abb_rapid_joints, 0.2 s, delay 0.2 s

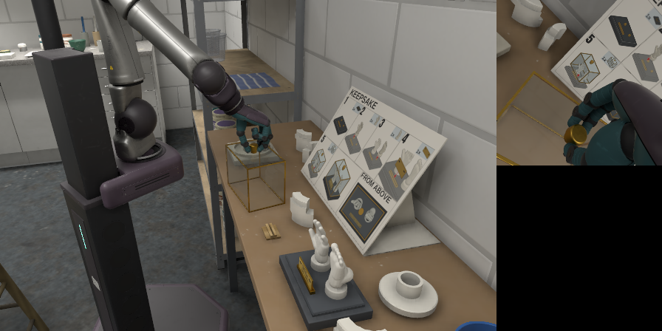R joints 57 -3 -16 129 48 39 -86, 248 -280 148, 0 0 -100, 93 -37 0, 16, tips 15 31 124, 24 63 125, 5 61 124, -9 40 60, -21 40 55. Torso joints 649. Base. Camera -407 -959 562, 61 65 -45, 72 -69 -3
MoveAbsJ [57.3,-2.7,-15.5,129.4,47.6,38.6,-85.9], vmax, fine, tool0;
g_MoveTo 15.5;
Set_thumb [15.4,31.2,123.9];
Set_index [23.8,62.8,125.0];
Set_middle [5.4,60.8,124.2];
Set_ring [-9.4,40.1,60.1];
Set_little [-21.0,39.6,54.5];
Set_torso [649.4];
Set_base [0.0,0.0,0.0];

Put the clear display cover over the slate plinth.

MoveAbsJ [58.2,-8.2,-15.1,123.5,37.6,46.5,-74.3], vmax, fine, tool0;
g_MoveTo 0.7;
Set_thumb [17.4,54.3,115.8];
Set_index [21.8,48.9,121.2];
Set_middle [5.4,50.9,120.4];
Set_ring [-10.4,41.1,57.1];
Set_little [-21.1,40.8,51.8];
